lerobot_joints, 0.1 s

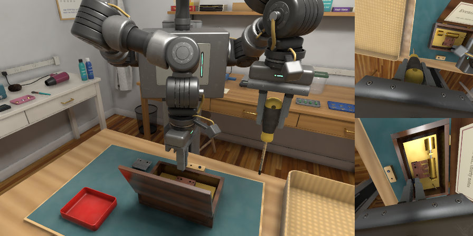R joints 113 -3 -113 83 -68 25 108, 534 -3 100, 0 0 -100, 93 -36 0, 8. L joints 134 11 -131 80 -70 47 125, 579 189 259, 0 1 -100, -44 -90 -1, 33. Torso joints 681. Camera 1002 -7 488, -88 -2 -47, -1 100 -1
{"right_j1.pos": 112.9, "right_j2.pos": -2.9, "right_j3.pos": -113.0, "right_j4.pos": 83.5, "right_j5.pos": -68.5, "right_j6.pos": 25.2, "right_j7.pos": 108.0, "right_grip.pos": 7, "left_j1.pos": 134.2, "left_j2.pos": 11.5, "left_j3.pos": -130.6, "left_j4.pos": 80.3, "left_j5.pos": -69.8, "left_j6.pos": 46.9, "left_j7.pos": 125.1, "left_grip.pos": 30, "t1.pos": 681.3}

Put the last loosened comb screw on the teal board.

{"right_j1.pos": 114.6, "right_j2.pos": -2.9, "right_j3.pos": -108.6, "right_j4.pos": 92.8, "right_j5.pos": -69.0, "right_j6.pos": 23.4, "right_j7.pos": 117.4, "right_grip.pos": 0, "left_j1.pos": 134.3, "left_j2.pos": 11.4, "left_j3.pos": -130.7, "left_j4.pos": 80.1, "left_j5.pos": -69.9, "left_j6.pos": 47.1, "left_j7.pos": 124.9, "left_grip.pos": 0, "t1.pos": 680.3}
